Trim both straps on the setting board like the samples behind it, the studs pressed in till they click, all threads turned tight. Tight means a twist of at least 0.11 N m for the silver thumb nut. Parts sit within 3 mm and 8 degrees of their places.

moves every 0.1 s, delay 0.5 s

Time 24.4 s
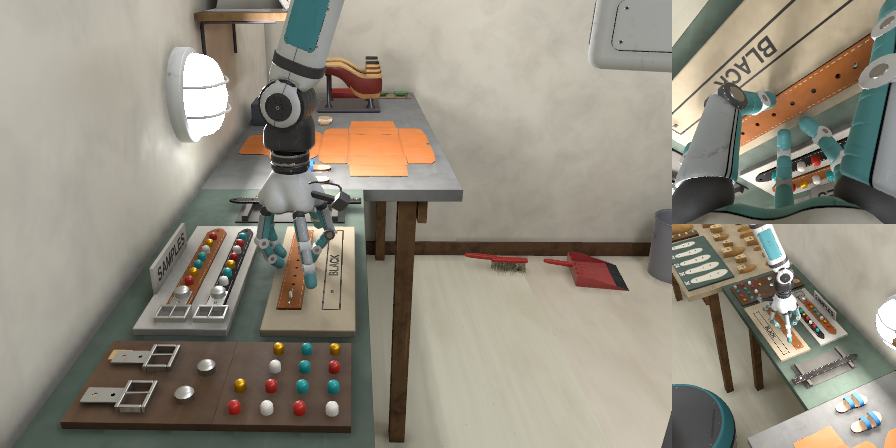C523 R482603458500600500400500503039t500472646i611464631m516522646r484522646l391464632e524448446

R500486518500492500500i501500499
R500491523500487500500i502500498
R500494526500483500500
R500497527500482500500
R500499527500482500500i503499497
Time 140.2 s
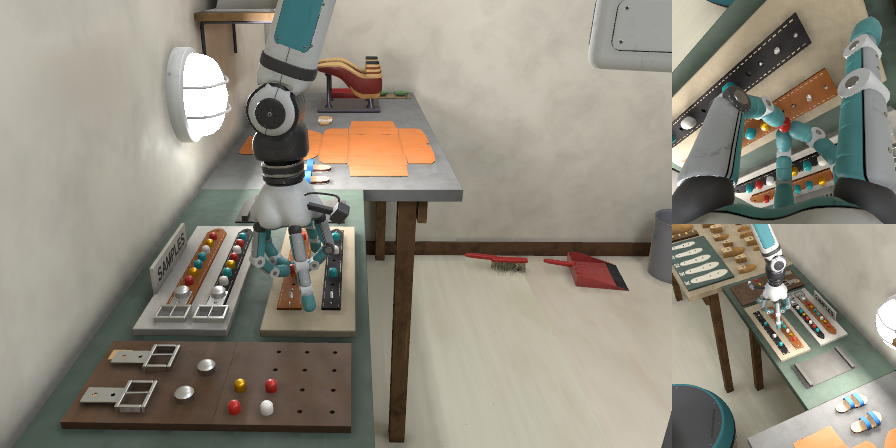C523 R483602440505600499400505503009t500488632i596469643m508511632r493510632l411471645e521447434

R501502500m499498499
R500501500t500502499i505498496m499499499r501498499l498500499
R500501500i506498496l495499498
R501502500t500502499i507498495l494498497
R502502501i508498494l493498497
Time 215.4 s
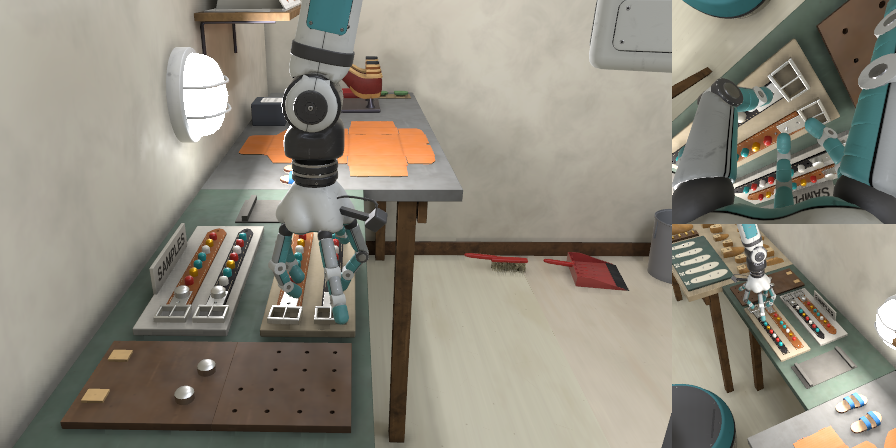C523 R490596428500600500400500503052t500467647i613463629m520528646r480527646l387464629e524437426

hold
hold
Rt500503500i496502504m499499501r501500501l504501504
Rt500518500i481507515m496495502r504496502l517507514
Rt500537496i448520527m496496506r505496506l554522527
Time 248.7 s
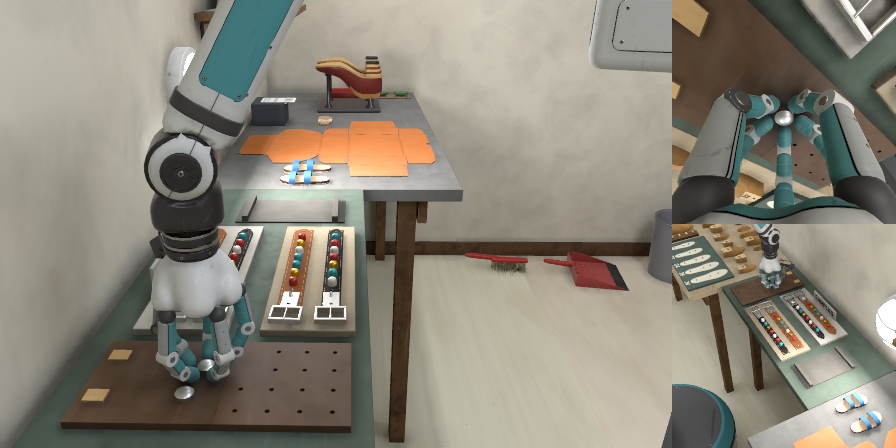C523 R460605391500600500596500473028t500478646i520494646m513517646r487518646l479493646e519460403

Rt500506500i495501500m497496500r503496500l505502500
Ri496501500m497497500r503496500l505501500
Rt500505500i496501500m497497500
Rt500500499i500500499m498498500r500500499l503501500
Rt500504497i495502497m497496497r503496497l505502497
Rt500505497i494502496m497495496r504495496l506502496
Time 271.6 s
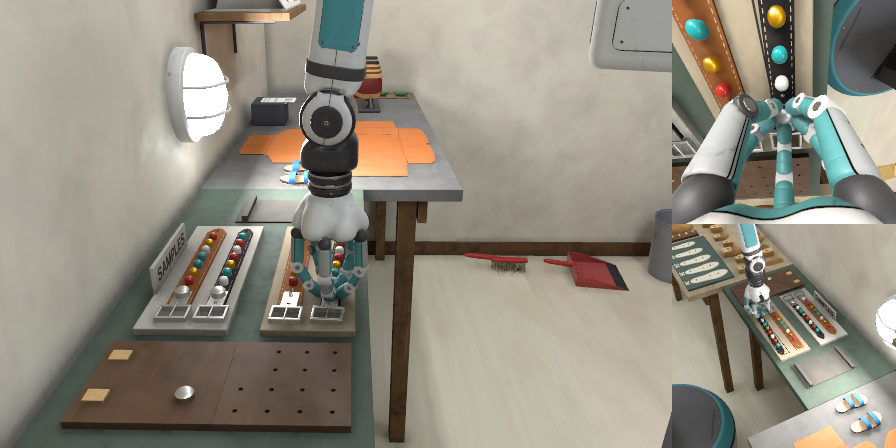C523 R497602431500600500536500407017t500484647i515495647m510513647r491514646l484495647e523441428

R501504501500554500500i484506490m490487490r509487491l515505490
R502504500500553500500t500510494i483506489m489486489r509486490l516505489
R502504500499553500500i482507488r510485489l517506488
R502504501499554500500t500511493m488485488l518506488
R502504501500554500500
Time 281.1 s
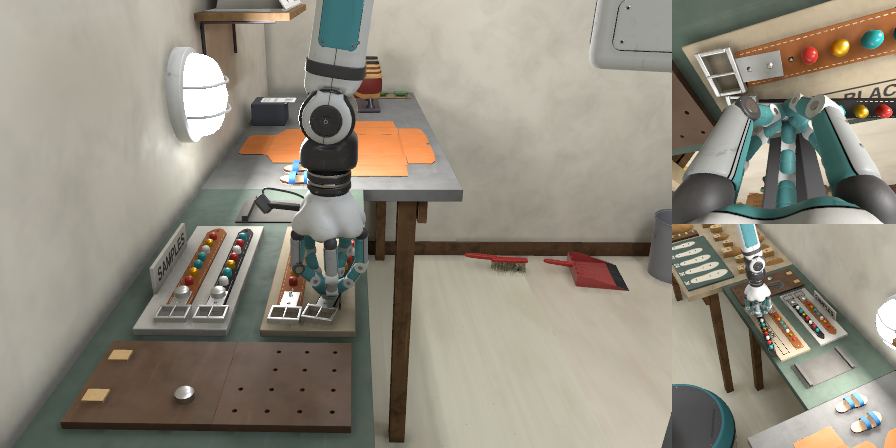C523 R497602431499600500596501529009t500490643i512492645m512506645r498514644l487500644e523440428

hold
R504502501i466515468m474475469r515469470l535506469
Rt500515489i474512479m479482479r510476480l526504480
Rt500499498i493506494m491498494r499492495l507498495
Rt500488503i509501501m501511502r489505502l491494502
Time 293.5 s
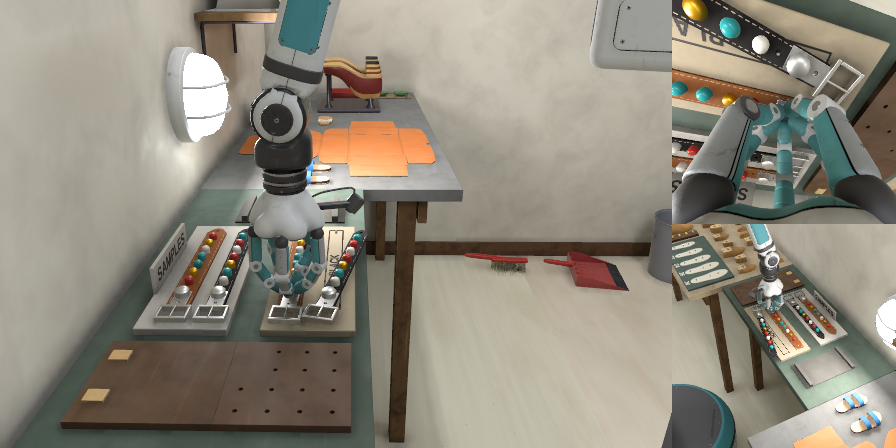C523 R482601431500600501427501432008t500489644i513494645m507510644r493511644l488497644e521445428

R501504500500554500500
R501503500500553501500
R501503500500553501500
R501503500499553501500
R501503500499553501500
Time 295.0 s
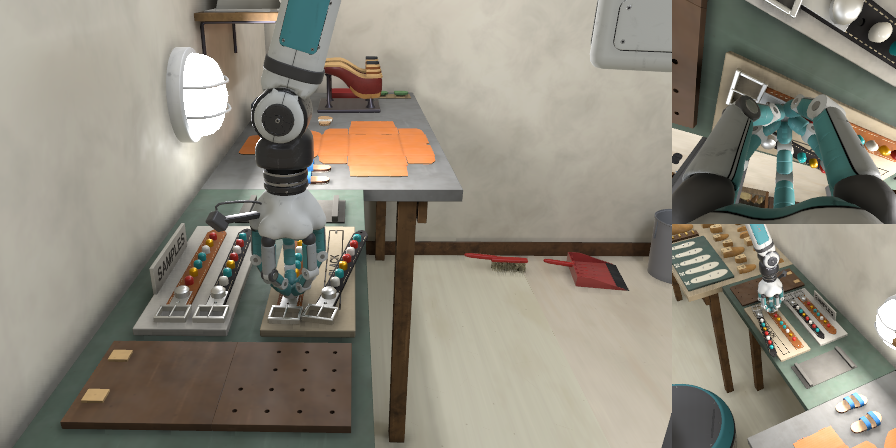C523 R483601431500600500559500581008t500489644i513494645m507510644r493511644l488497644e521445428

hold
hold
R501501501500499501500r509486489l517505489
R501501501500497501500t500505496i488505492m494491493r506491493l511502493
R501500501500491500500t500496500i500502498m500500499r499500499l500499499
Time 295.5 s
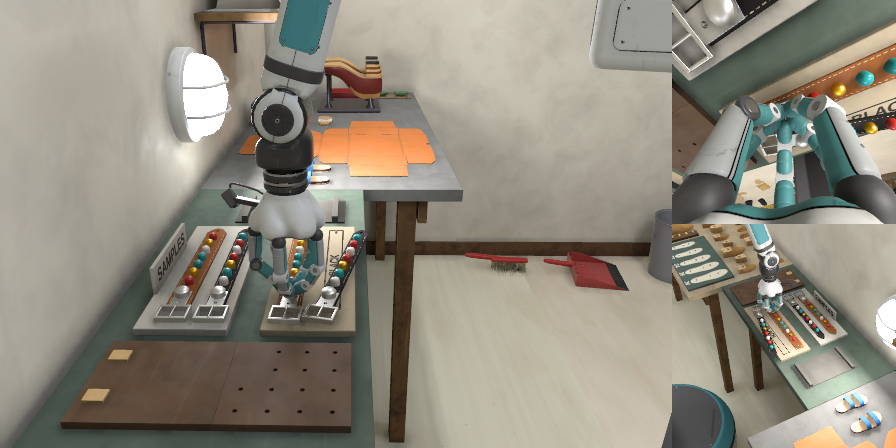C523 R483601431500600500600500510008t500489644i513494645m507510644r493511644l488497644e521444428

R501499501500483500500t500490502i507499501m505506502r495506502l492497502
R501500501500469500500t500489503i508499502m506507502r495507502l491497502
R501500501500455500500t500491503i508498503m507507503r495506503l490497503
R501499500500448500500t500497502i504499502m503504502r498503502l495498502
R501499500500447501500t500500501m501501501r499501501l499499501
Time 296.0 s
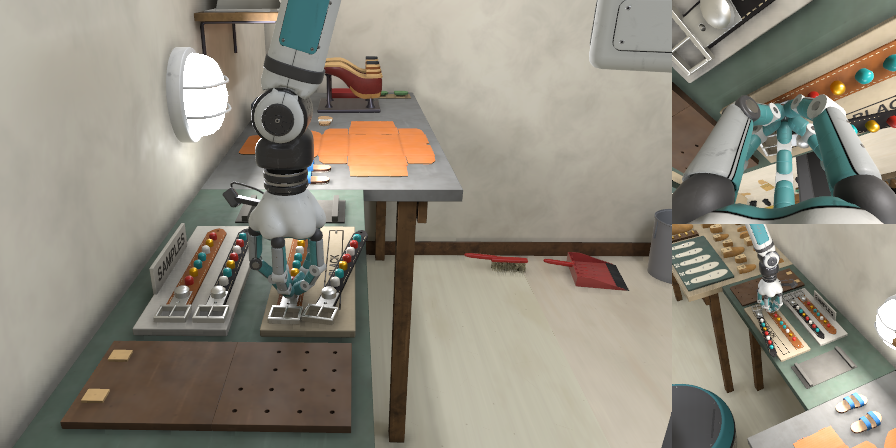C523 R483601431500600500599500512008t500489644i513495645m507511644r493510644l488497645e521444428

R501499500500446501500t500501500l501500500
R501499501500446500500
R501499500500447500500i499500500
R501499500500447500500
R502499500500447500500
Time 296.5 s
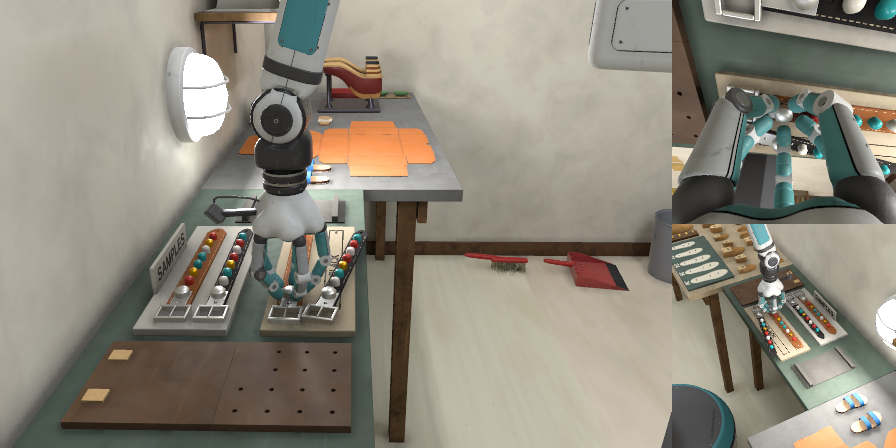C523 R482602431500600500559500581028t500478647i520493647m513518647r487517647l479493647e521445428

R501499501500447500500
R501499501500447500500
R501499500500446500500
R501499500500446500500
R501499500500447500500
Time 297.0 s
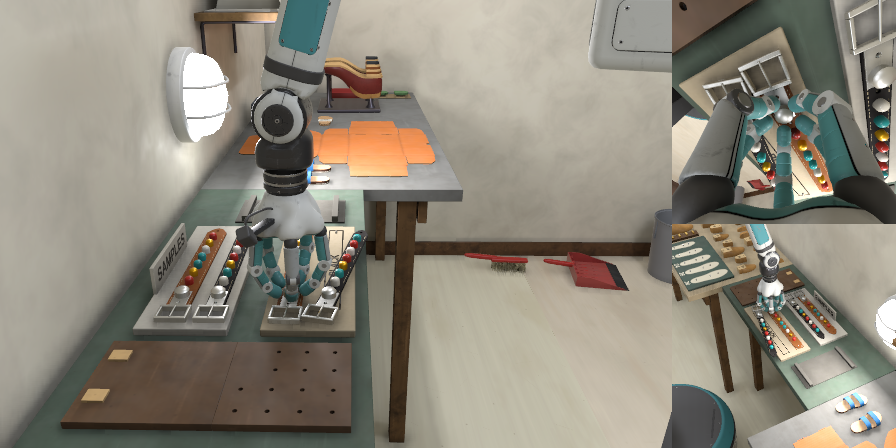C523 R482602431500600500474500597027t500479647i520493647m513518647r487517647l480493647e521445428

R501499501500447500500
R502499501500447500500
R502499500500447501500
R501499500500446501500
R501499500501446500500
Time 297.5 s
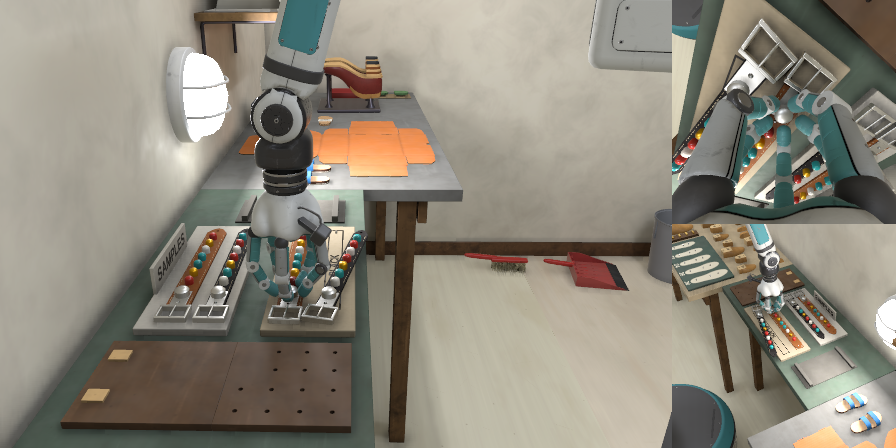C523 R482602431500600500405500531027t500479647i520493647m513518647r487517647l480493647e521445428

R501499501501447500500
R501499500500447500500
R501499500500447500500
R501499500500447500500
R501499501500447500500
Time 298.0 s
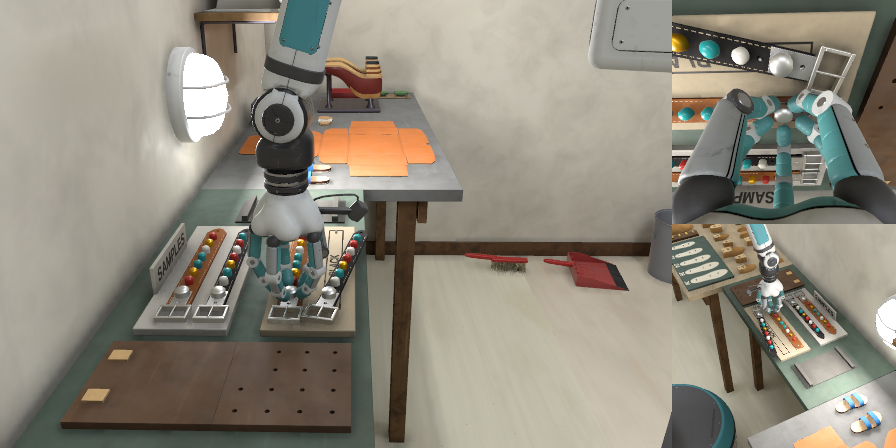C523 R482602431500600500422500437027t500479647i520493647m513518647r487517647l480493647e521444428

R501499501500447500500
R501500500500446500500
R501501500500447500500
R502500500500463501500
R502499501500484501500
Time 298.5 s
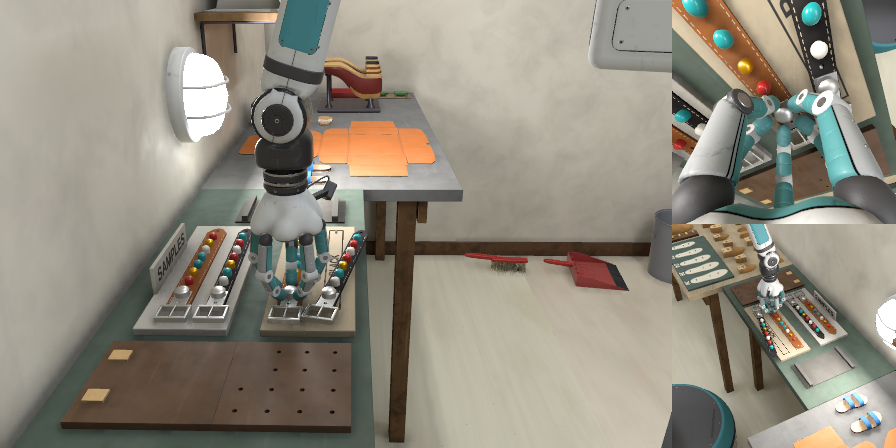C523 R482602431500600500510500400027t500479647i520493647m513518647r487517647l480493647e521444428

hold
hold
R501499500500501500500t500501500i499501500m499499500r501499500l501501500
R501499500500503500500t500505500i495502500m497496500r503496500l505502500
R501499500500508500500i494502500m496495500l505502500
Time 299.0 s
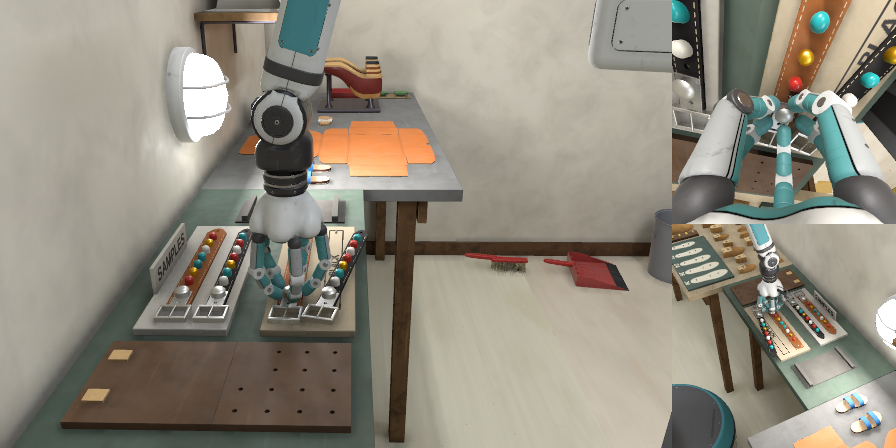C523 R483602431500600500580500440027t500479647i520493647m513518647r487517647l480493647e521445428

R501500500500516500500t500506500i494502500m496495500r504495500l506502500
R501500500500531500500t500501499i498500499m496495499r504495499l506502499
R501500500500545500500t500504498i493502497m496495497r503495497l506501497
R502502500500552500500t500510494i485505491m491488491r508488491l513504492
R502502501500554500500t500516491i477508485m486482485r512482486l520506486
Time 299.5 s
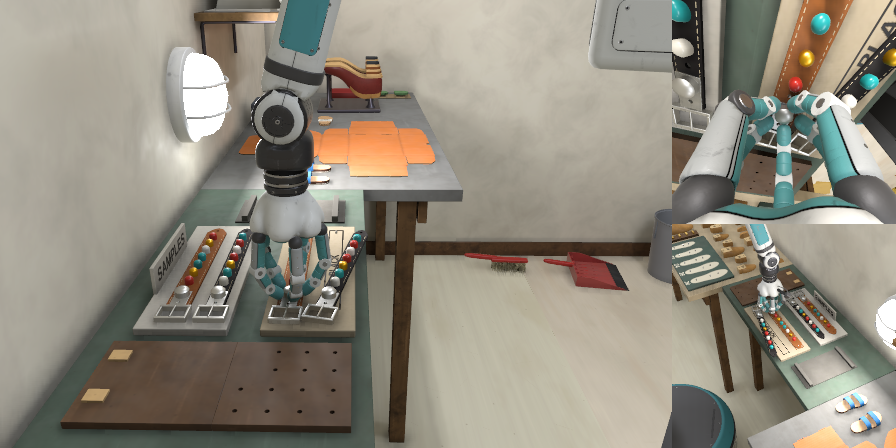C523 R482602431500600500577500436020t500482647i517495647m511515647r489515647l483495647e521445428

R501502501500554500500t500517490i476509483m485482484r513482485l522507485
R501502500499554500500i477509485m486482486l521506486
R502503500499554500500t500508496i484506490m490488492r509489492l513504492
R502504501500554500500m491489492
R502504500500554500500t500507496i484506490m491488491r510488491l514505491
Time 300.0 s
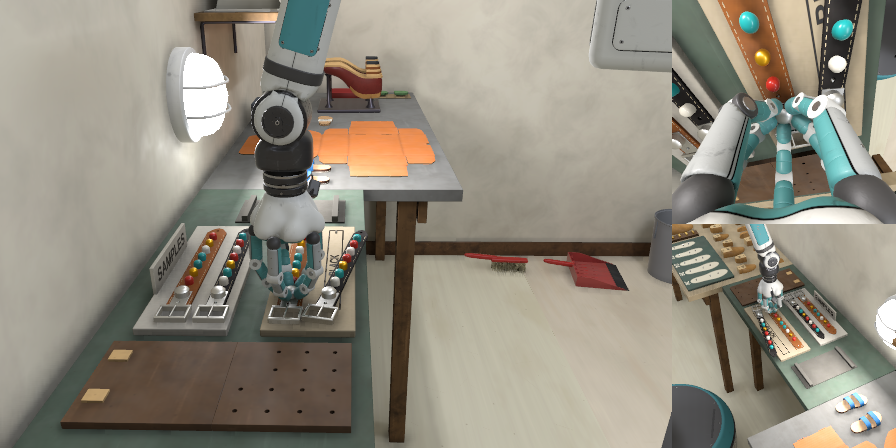C523 R482602431500600500519500402016t500484646i515494647m510512647r491513646l485495647e521445428

R502504500500554500500t500508495i483506489m490487490r510487490l515505490
R502504500500554500500t500509494i482507488m489487489r511487489l517506489
R502504500500554500500t500510494i481507487m489486488r512486488l518506488
R502504500500554500500
R502504500500554501500
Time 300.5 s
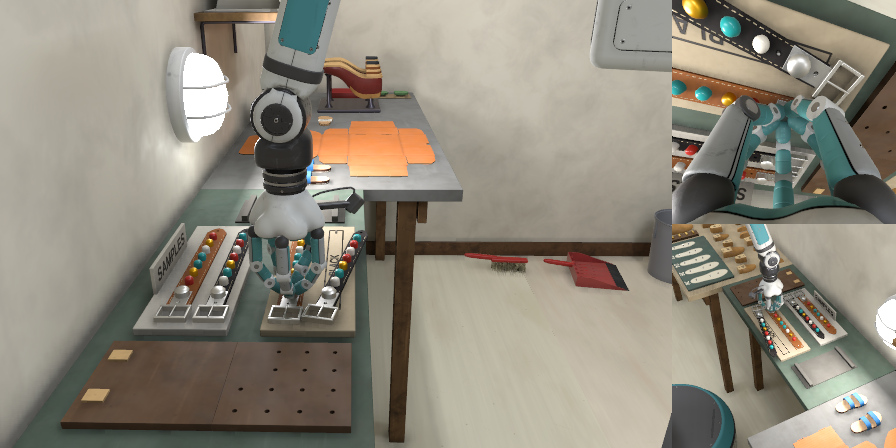C523 R482601431500600500421500438008t500489644i512495645m508509645r492509645l488496645e521445428

R502504500500553501500
R502504500500553500500
R502504500499554500500
R502504500499554500500
R501504500500554500500
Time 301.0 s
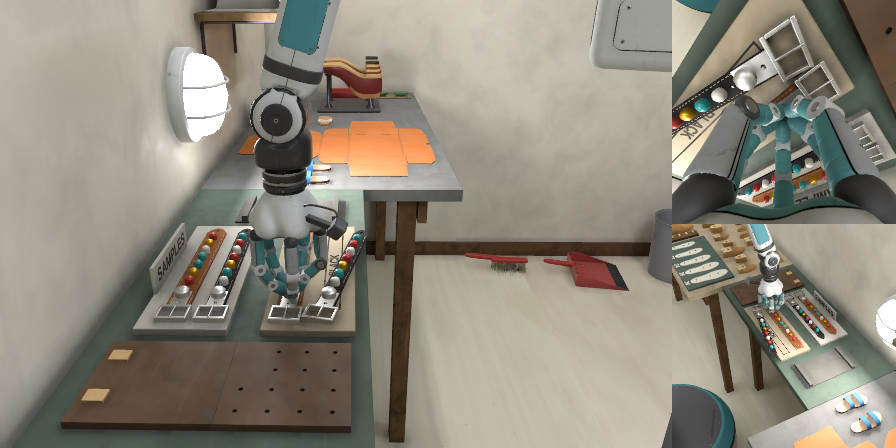C523 R482602431500600500403500523008t500489644i512495645m508509645r492509645l488496645e521445428

R501504500500554500500
R501504500500554501500
R501504500500554501500
R501504500500554500500
R501504500500554500500
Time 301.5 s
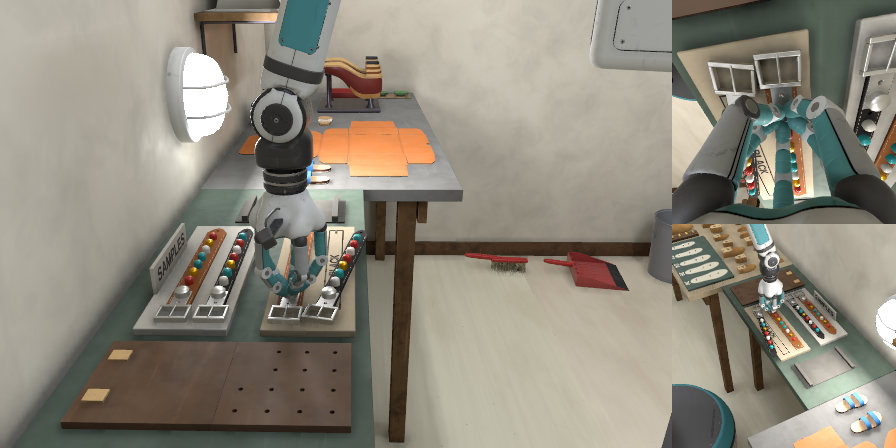C523 R482602431500600500475500597008t500489644i512495645m508509645r492509645l488496645e521445428

R501504500500554500500
R501503500500553501500
R501503500500553501500
R501503501500538500500
R501502501500517500500
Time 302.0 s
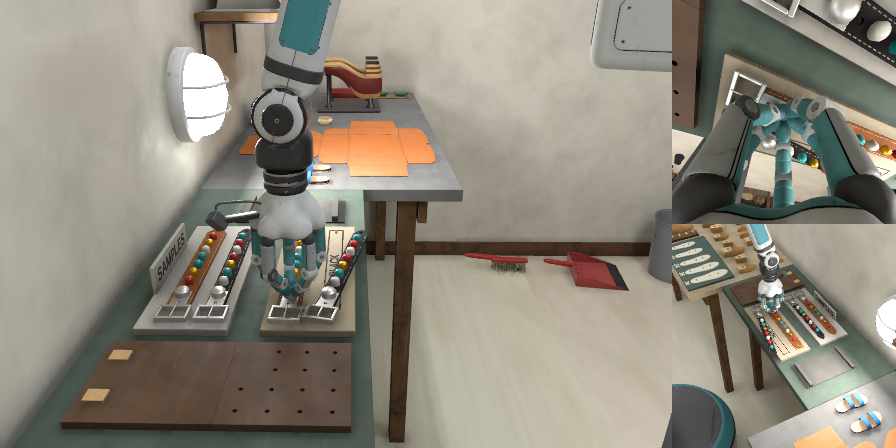C523 R483602431500600500568500573008t500489644i512495645m508509645r492510645l488496645e521445428

hold
hold
R501502501500499501500i480507487m488485488r512485488
R501501501500497500500t500507495i484506489m490488490r510488490l515505490
R501500501500492500500t500499499i495503496m497497497r504497497l505502497
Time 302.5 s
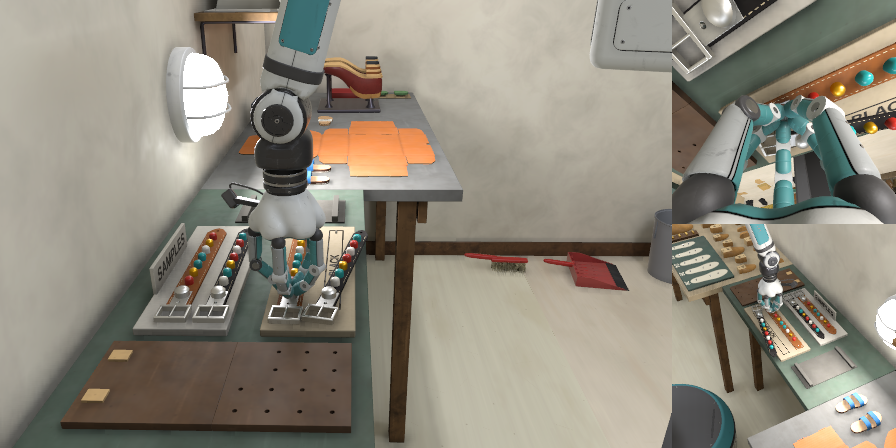C523 R483602431500600500600499510008t500489644i512495645m508509645r492510645l488496645e521445428

R501500500500484500500t500492502i505499500m503505501r498505501l495499501
R501500500500469501500t500490503i508498501m505508502r496508502l492498502
R501500501500455500500t500491503i509498502m506509503r495509502l490497502
R501500501500449500500i506498502m505508503r495508503l493498502
R501500501500448500500i502499501m502503501r498503501l497499501
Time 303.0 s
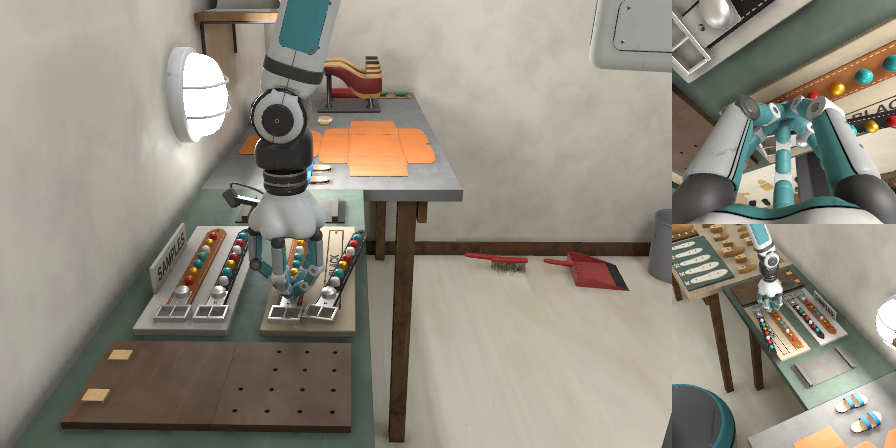C523 R483602431500600500599499512008t500489644i512495645m508509645r492509645l488496645e521445428

R502499500500448500500m500499500r500499500
R502499500500448500500r501499500l501500500
R501499500500448500500
R501499501500448500500
R501499501500448500500
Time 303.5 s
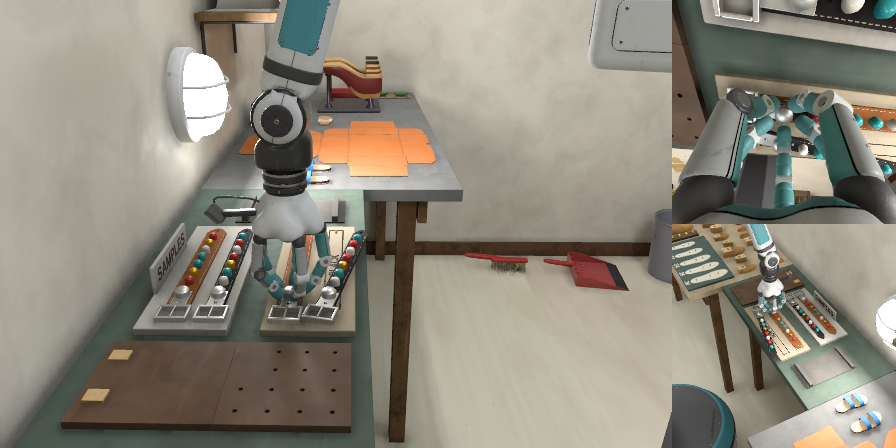C523 R482602431500600500568500573028t500479647i520493647m513518647r487518647l479493647e521445428

R501499500500448500500
R501499500500448500500
R501499500500448500500
R501499501500448500500
R501499501500448500500
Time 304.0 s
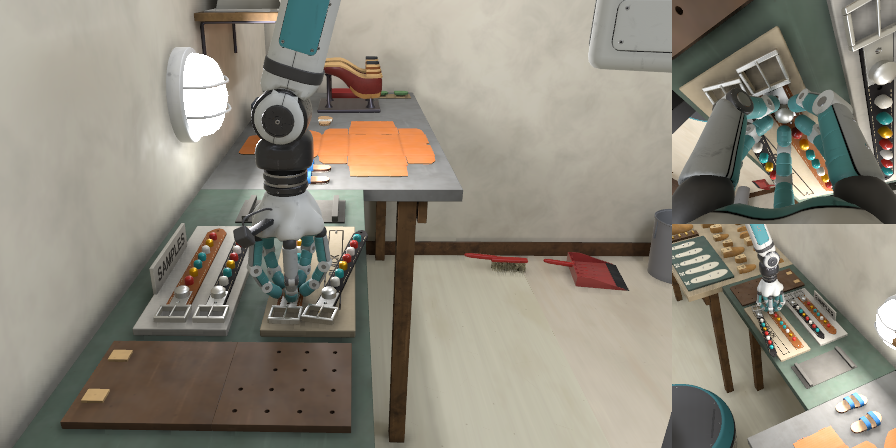C523 R483602431500600500478500598027t500479647i520493647m513517647r487518647l480493647e521445428

R501499500500448500500
R501499500500448500500
R501499500500448500500
R501499501500448500500
R501499500500448500500
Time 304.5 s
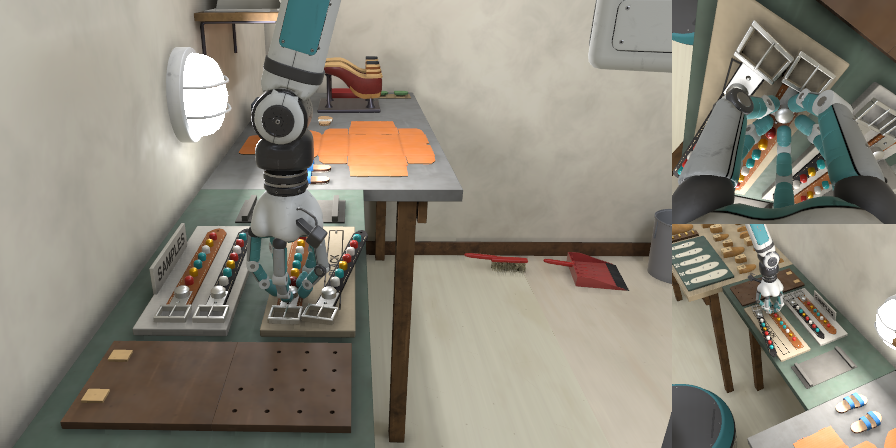C523 R482602431500600500407500537027t500479647i520493647m513517647r487518647l480493647e521445428

R501499500500448500500
R502499500500448500500
R502499501501448500500
R501499501501448500500
R501499500500448500500
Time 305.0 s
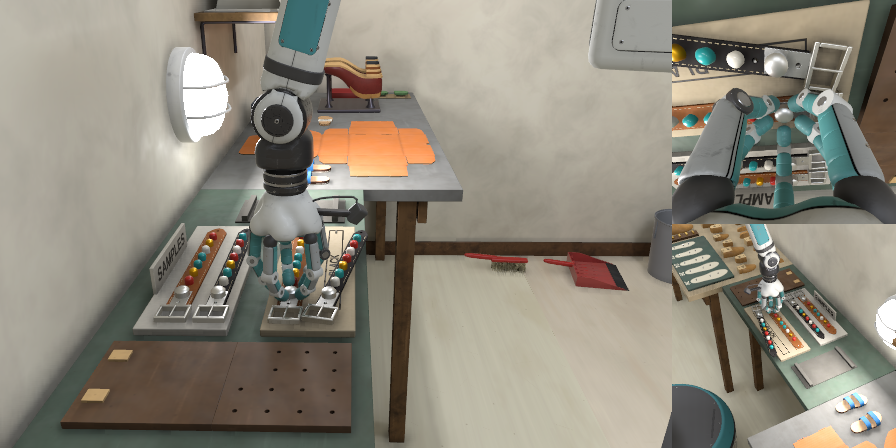C523 R482602431500600500422500437027t500479647i520493647m513517647r487518647l480493647e521445428

R501500500500448500500
R501500500500448500500
R501500500500448500500
R502500501500452500500
R502500501500470500500
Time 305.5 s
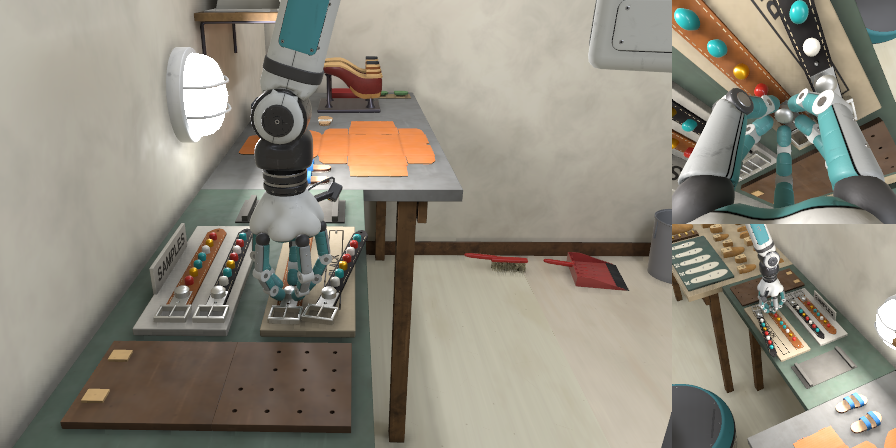C523 R482602431500600500499500400027t500479647i520493647m513517647r487518647l480493647e521445428

R501499500500489500500
R501499500
hold
Rt500502500i498501500m498498500r502498500l502501500
R501499501499501501500t500505500i495502500m496496500r503495500l505502500
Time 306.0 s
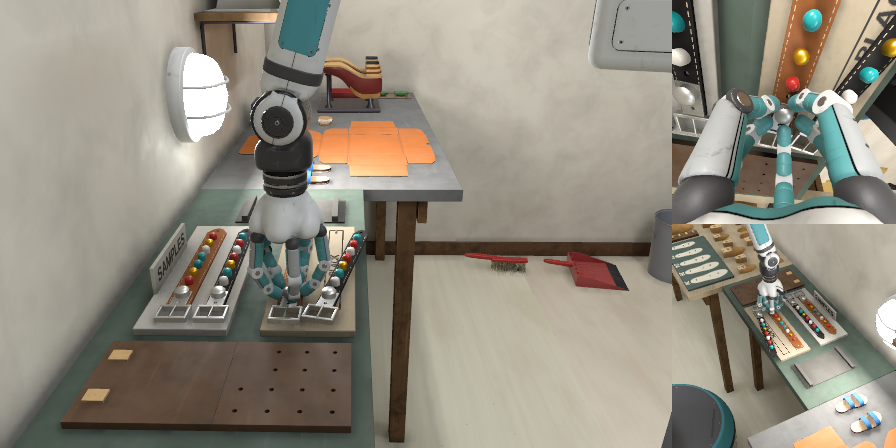C523 R483602431500600500578500437027t500479647i520493647m513517647r488517647l480493647e521445428

R501499500499503501500t500505500i495502500r503495500
R501499500500508500500t500505500i494502500m496495500r504495500l505502500
R501499500500516500500t500502500i498501499m499499499r501498499l502501499
R501500500500531500500t500506496i490503494m494492494r506491494l510503494
R501501501500545500500t500512492i482506488m489485488r510484488l518505489
R501501500500552500500t500516490i477508485m486481485r514480484l523506485
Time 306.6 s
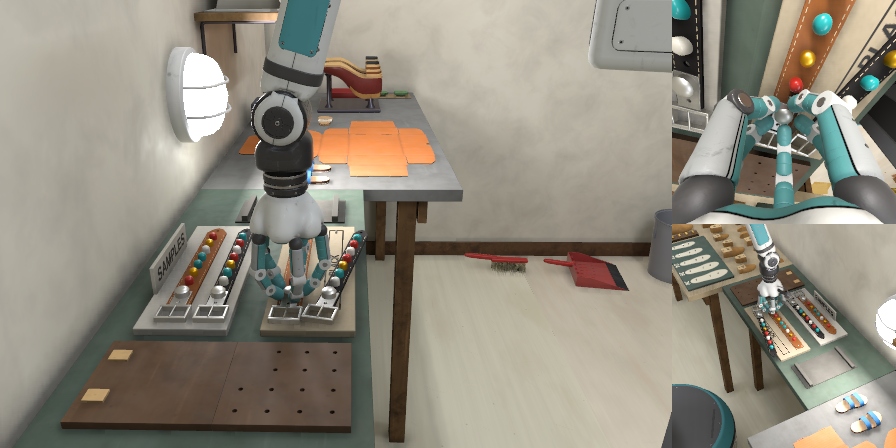C523 R483602431500600500580500440023t500480647i519494647m511516647r489516647l481494647e521445428

R501501500500554500500l521506486
R501501501500554500500t500514492i479508486r512481486
R502503501500553500500t500506497i486505491m492490492r507489492l513504492
R502504501499553500500i485505491m491489492r508488492
R502504501499553500500t500507496i484505490m490488491r509487491l515505491
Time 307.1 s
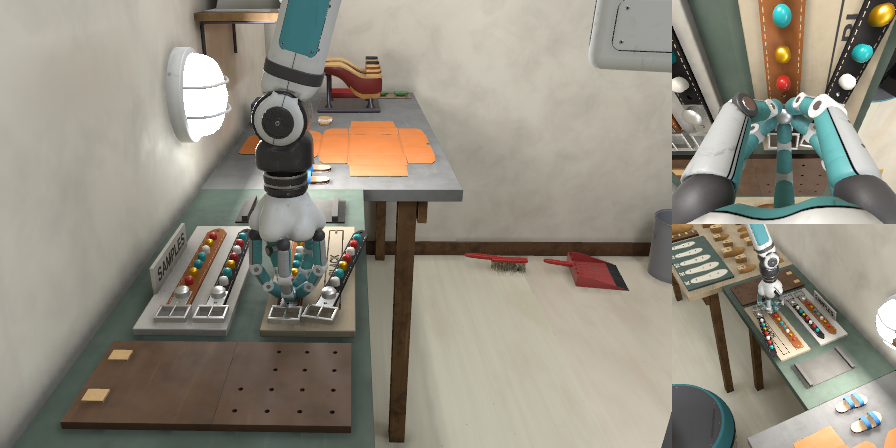C523 R482602431500600500546500411016t500484646i515494647m510513646r491513647l485495646e521445428

R502504501500554500500t500508495i483506489m490487490r509486490l516505490
R502504501500554500500i482506488m489486489r510485489l517506489
R502504500500553500500t500509494i481507487m488485488r510484488l518506488
R502504500500553500500
R502504500500553500500
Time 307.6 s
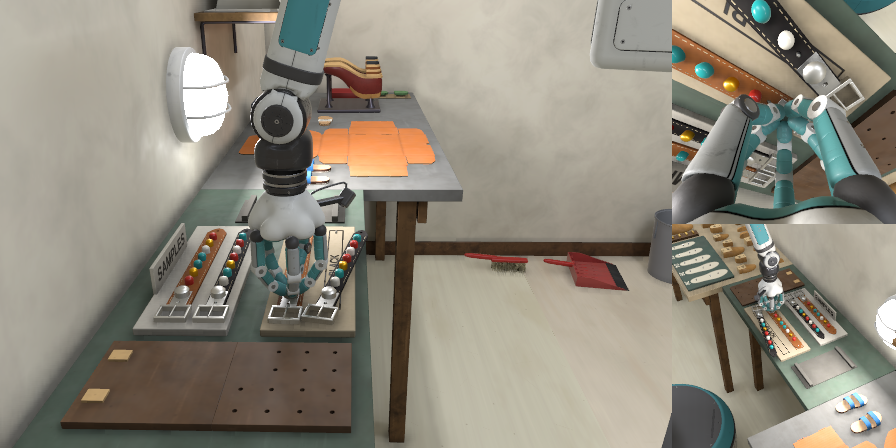C523 R482602431500600500451500413007t500489643i513495645m508510644r494510644l488496645e521445428

R503504500500554500500
R503504500499554500500
R502504500499553500500
R502504500500553500500
R502504499500553500500
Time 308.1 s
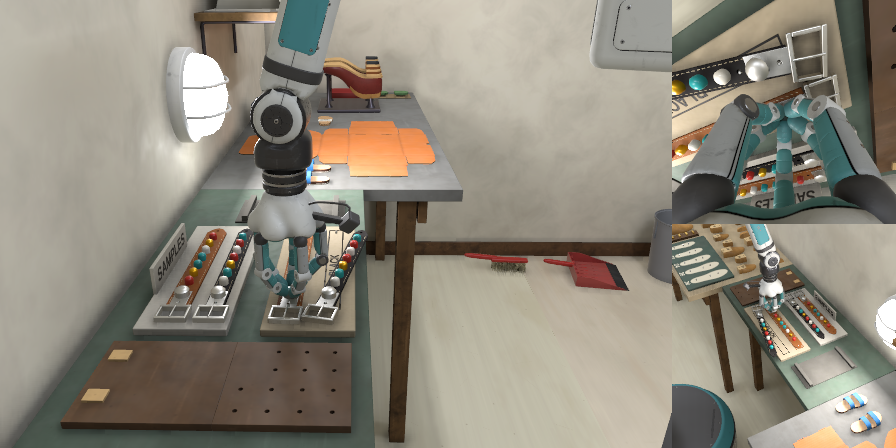C523 R482602431500600500400500493007t500489643i513495645m508509644r494510645l488495645e521445428

R502504499500554501500
R502504499500554501500
R501504499499553500500
R501504500499553500500
R501504500500553501500
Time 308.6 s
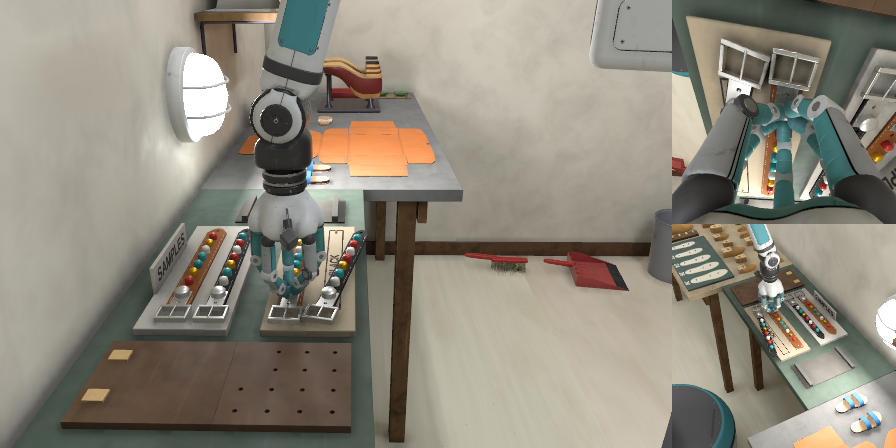C523 R482602431500600500440500580007t500489643i513495645m508509644r493510645l488495645e521445428

R501504499500553501500
R501504499500554500500
R500503500500554500500
R500503500500553501500
R500502500500537501500
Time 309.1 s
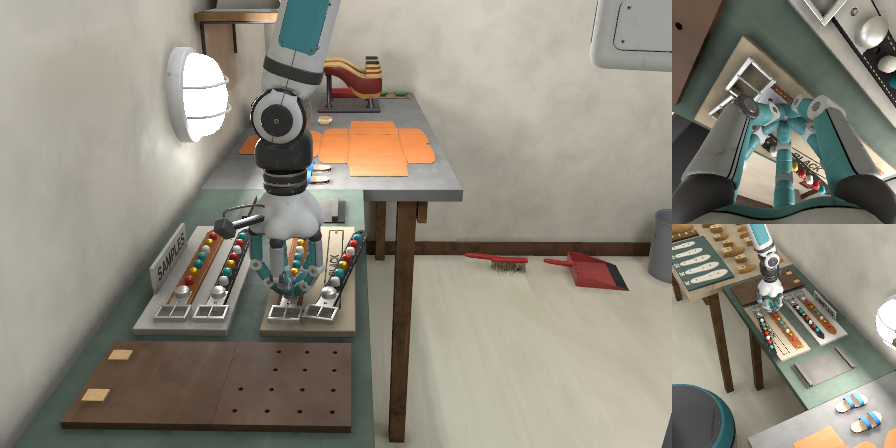C523 R483602431501600500534500594007t500489643i513495645m508509645r493510645l488495645e521445428

R500502500500516501500
hold
hold
hold
R500501501499497500500t500507496i485506490m491489490r508488490l515505490
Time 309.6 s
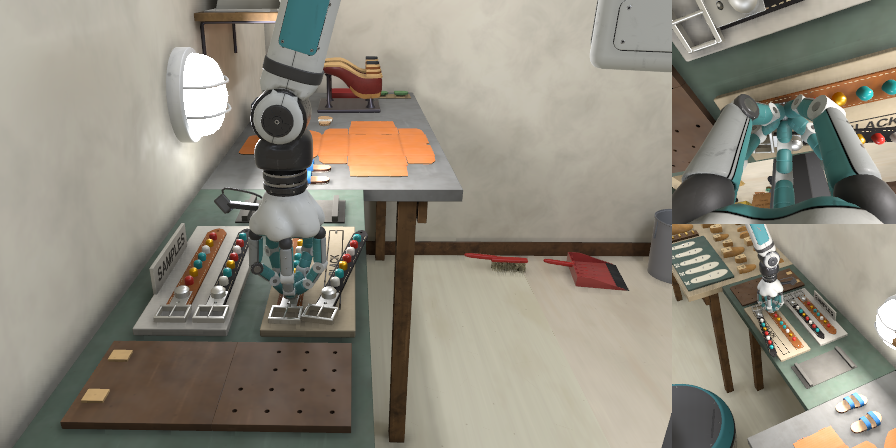C523 R483602431500600500599499515007t500489643i513495645m508509645r494510645l488496645e521445428

R500500501500491500500t500499499i495502496m497497496r502496496l505502496
R500500500500483501500t500492503i505499501m503506501r496505501l495499501
R501500500500468501500t500490503i507498501m505508502r494507502l492498501
R501500501500455501500t500491504i508497502m506508503r494508503l491498503
R501500500500449500500m504505502r495507502l493498502
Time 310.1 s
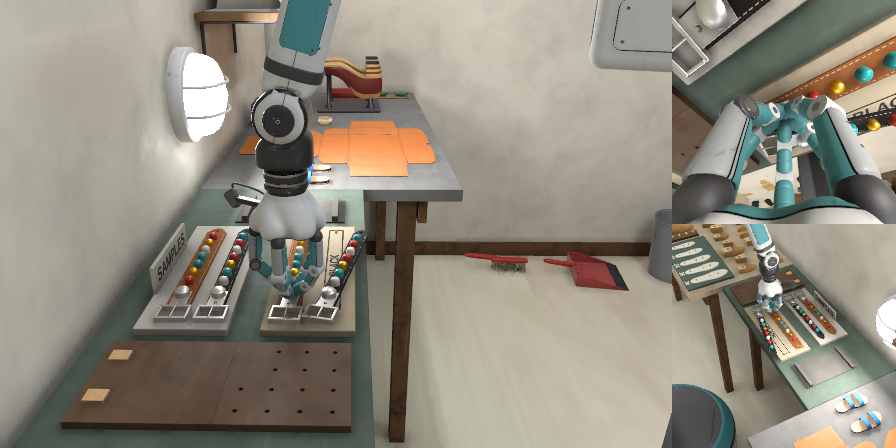C523 R483602431500600500600500509007t500489643i513495645m508509645r494510645l488496645e521445428

R501499500500448500500i502499501m501502501r498503501l498499501
R501499500500449500500r500500501
R501499501500449500500r501499500
R501499501500448500500m500499500
R501499501500448500500t500501499
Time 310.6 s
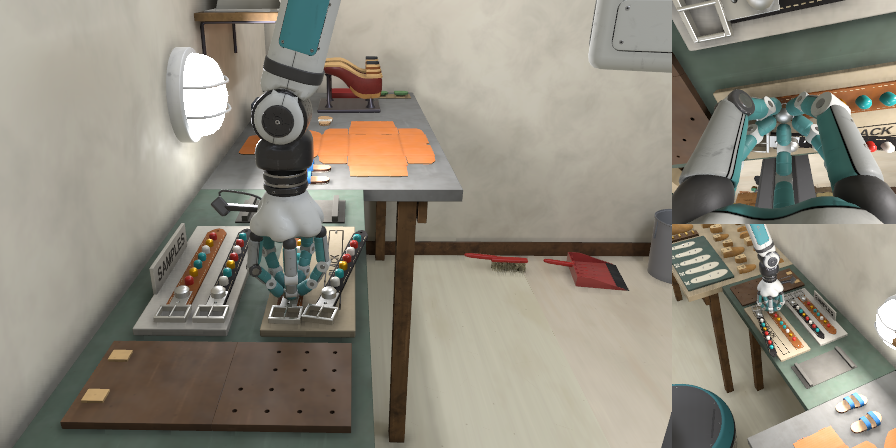C523 R482602431500600500586500551023t500480646i518494646m511516646r489515646l482494646e521445428

R502499500500448500500
R501499500500449500500
R501499500500449500500
R501499500500448500500
R502499501500448500500
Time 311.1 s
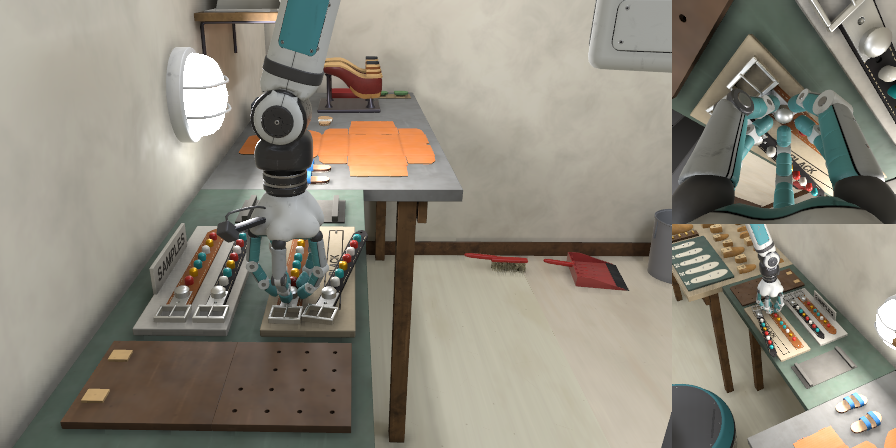C523 R482602431500600500508500600027t500478647i520493647m512518647r487517647l480493647e521445428

R501499501500448500500
R501499500500449500500
R501499500500449500500
R501499500500448500500
R501499501500448500500
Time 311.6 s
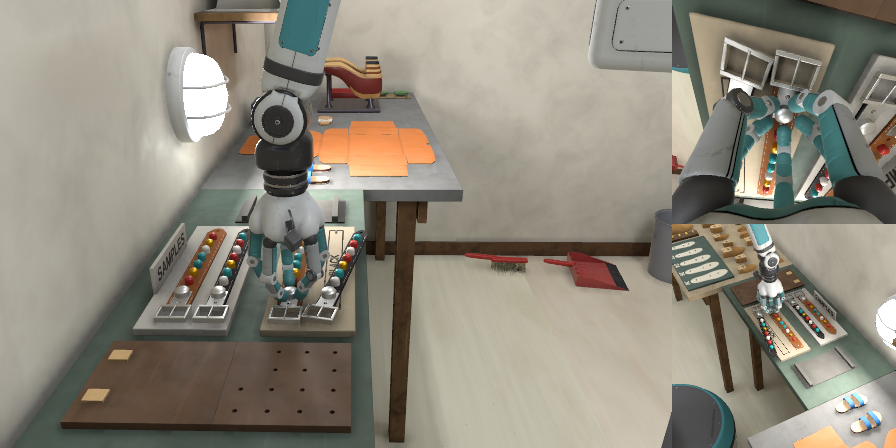C523 R482602431500600500423500563026t500479646i520493647m513517647r488517647l480493647e521445428

R501499500500448500500
R501500500500448500500
R501500500500449500500
R502499501500449500500
R502499501500448501500
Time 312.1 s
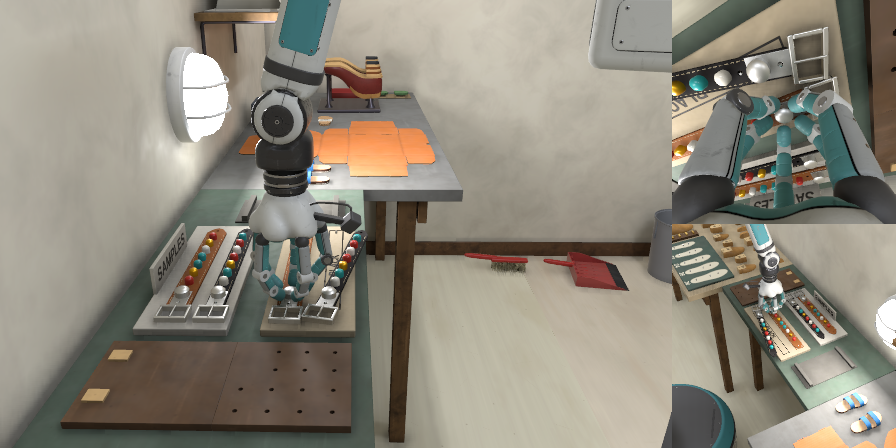C523 R482602431500600500404500473026t500479646i520493647m513517647r488517647l480493647e521445428

R501500500500452501500
R501500500500470500500
R501500500500489500500
hold
hold
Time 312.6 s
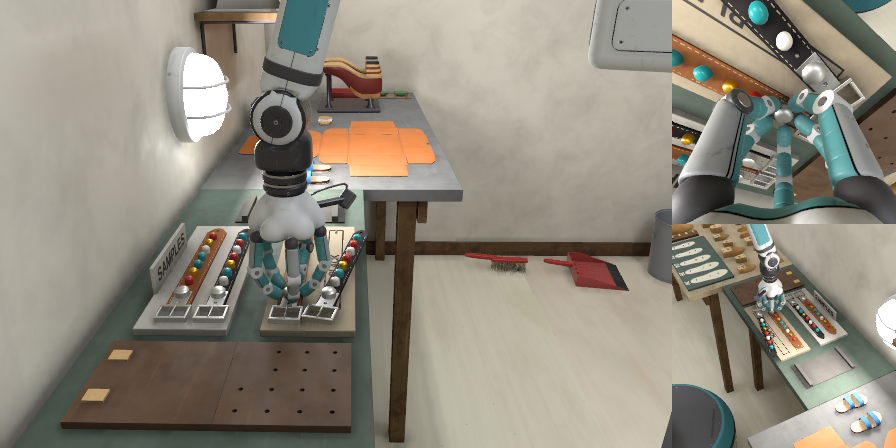C523 R482602431501600500467500406026t500479646i520493647m513517647r488517647l480493647e521445428

R501499501500501500500t500501500i498501500m499499500r501498500l502501500
R501499501500503500500t500504500i495502500m497496500r503496500l505502500
R501499500500508500500r503496500
R502499500500516500500t500504500i495502500m497496500r503496500l505502500
R501499500500531500500i499500500
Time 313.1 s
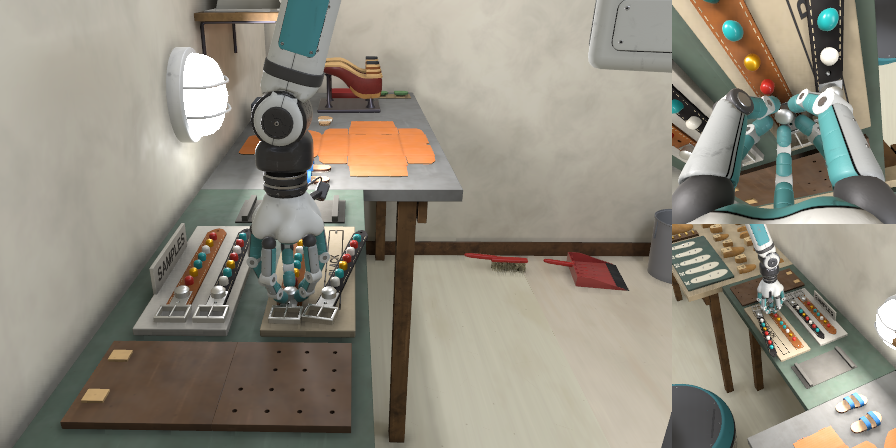C523 R482603431500600500513500401026t500479646i520493647m513517647r488517647l480493647e521445428

R501500500500546500500t500511494i484505490m490487490r510486490l516505490
R501501500500552500500t500521486i470510477m481475477r518474477l530509477
R502501500500554500500t500529478i461513464m475468464r523467464l539511464
R502501500500554500500t500527480i464513467m476471468r522470468l536511467
R502504501500554500500t500521484i467512470m478474471r520473471l533511470
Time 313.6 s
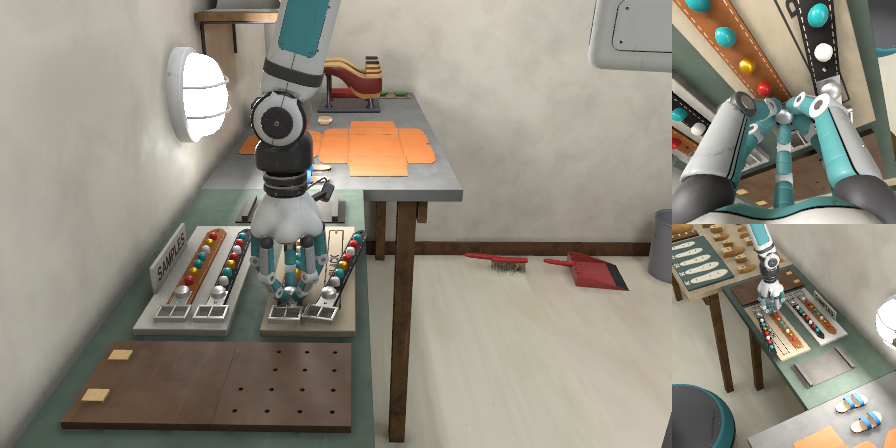C523 R482602431500600500500500400019t500482647i517495647m511514647r490514647l483495647e521445428

R501504501500554500500t500522483i466512469m478473470r520472470l534511469
R502504500500554500500m477473469
R502503500499554500500r520472469
R502503500499554500500
R502503500500554500500
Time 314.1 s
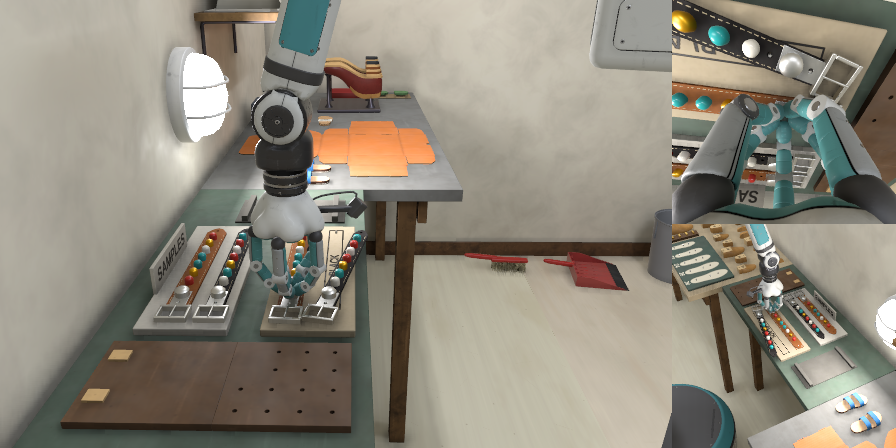C523 R482602431500600500420500440008t500489643i512495644m509509644r493510644l488496645e521445428

R502503500500554500500
R502503500500554500500
R502503500499554500500
R502503500499553501500
R502503500500554501500
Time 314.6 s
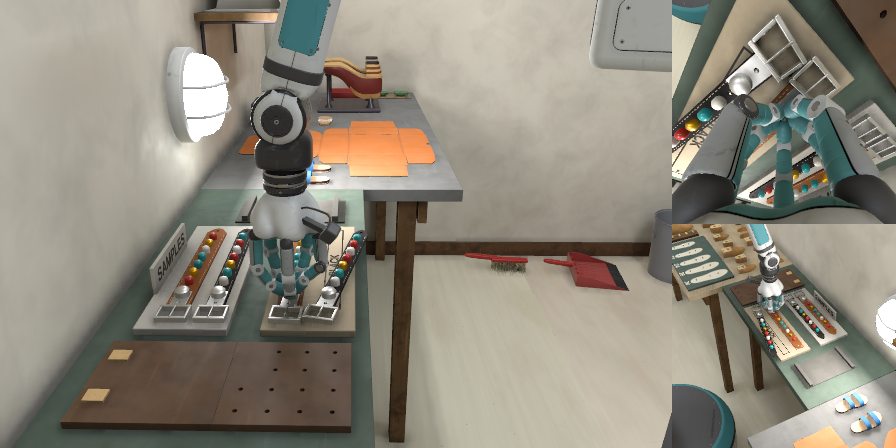C523 R482602431500600500406500535008t500489643i512495644m509509644r493510644l488496645e521445428

R501503500500554500500
R501503500500554500500
R501503500500554500500
R501502500500551501500
R501502500499532501500
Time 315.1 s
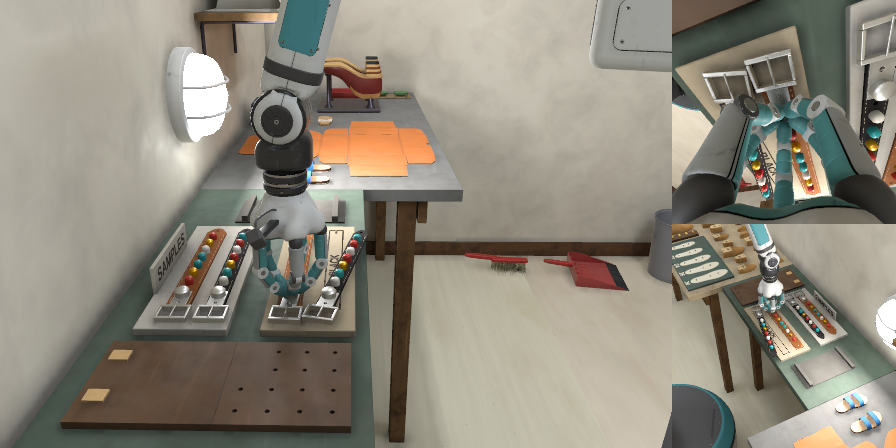C523 R483602431500600500489500599008t500489643i512495644m509509644r493510644l488496645e521445428

R501502500499512500500
hold
hold
Rm477474470r518471470l533508470
R501501500t500514490i475511480m482481480r513478480l525506480
